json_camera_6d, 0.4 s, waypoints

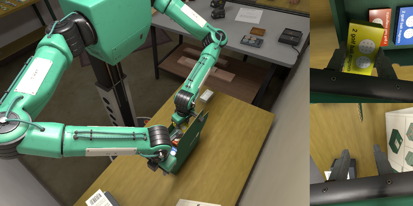R 18 242 738, 4 63 77, 79 45 -41, 42. L 142 120 1027, 7 65 76, -78 51 -36, 48. Base. Camera 1843, -8 -65 -76
{"right": {"position": [0.018, 0.242, 0.738], "rotation": [0.609, -0.628, 0.484, 0.792, 0.452, -0.411], "gripper": 0.042}, "left": {"position": [0.142, 0.120, 1.027], "rotation": [0.618, 0.572, -0.539, -0.783, 0.505, -0.362], "gripper": 0.048}, "base": [0.000, 0.000, 0.000]}

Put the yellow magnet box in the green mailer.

{"right": {"position": [0.018, 0.242, 0.738], "rotation": [0.609, -0.628, 0.484, 0.792, 0.452, -0.410], "gripper": 0.042}, "left": {"position": [0.102, 0.176, 0.992], "rotation": [0.789, 0.431, -0.438, -0.611, 0.628, -0.483], "gripper": 0.044}, "base": [0.000, 0.000, 0.000]}
